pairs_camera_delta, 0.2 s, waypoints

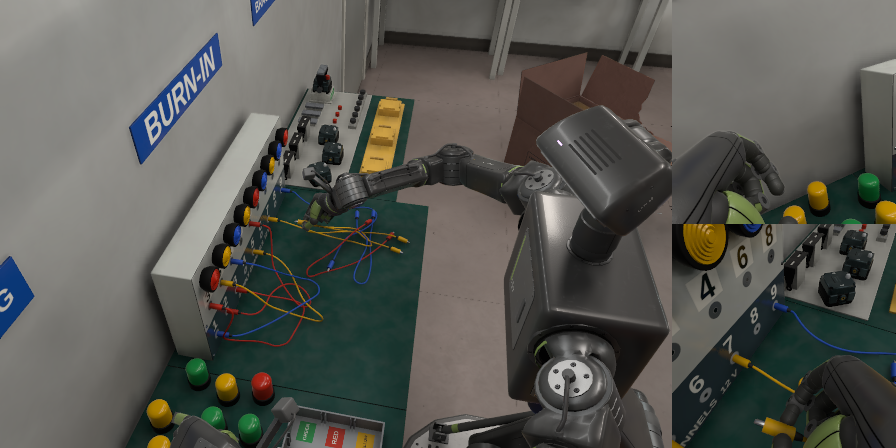R -84 5 1361, -56 71 43, 3 -50 87, 1, tips 18 35 106, 19 56 108, 6 45 63, -10 43 56, -22 42 51. L -198 323 821, -12 25 96, 91 42 1, 10, tips 18 -30 106, 18 -65 108, 6 -44 74, -10 -40 67, -21 -39 59. Base. Camera 1030, 1 -74 -67

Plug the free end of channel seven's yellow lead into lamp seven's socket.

R: position x=-17 y=+28 z=-39 rotation rx=-3.5 ry=+0.9 rz=+3.4 grip=-1 thumb thumb_x=+1 thumb_y=+7 thumb_z=-4 index index_x=+1 index_y=-7 index_z=-4 middle middle_x=+0 middle_y=+0 middle_z=+1 ring ring_x=+0 ring_y=+0 ring_z=+1 little little_x=+0 little_y=+0 little_z=+0 | L: position x=+0 y=+1 z=+0 grip=+1 thumb thumb_x=+0 thumb_y=+0 thumb_z=+0 index index_x=+0 index_y=+0 index_z=+0 middle middle_x=+0 middle_y=+0 middle_z=+0 ring ring_x=+0 ring_y=+0 ring_z=+0 little little_x=+0 little_y=-1 little_z=+0 | base forward=+0 left=+0 turn_left=+0.0
